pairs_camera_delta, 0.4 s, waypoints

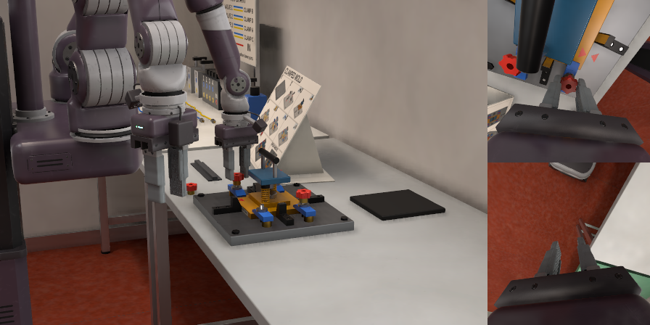R -117 43 1179, 2 97 25, 67 -20 72, 34. L -16 26 1879, 2 97 25, -87 14 -47, 31. Base. Camera 592, -1 -97 -26

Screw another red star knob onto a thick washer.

R: position x=+0 y=+0 z=+0 rotation rx=-0.1 ry=+0.0 rz=+0.0 | L: position x=-1 y=-1 z=+1 rotation rx=+0.8 ry=+53.6 rz=+14.3 grip=-30 | base forward=+0 left=+0 turn_left=+0.0
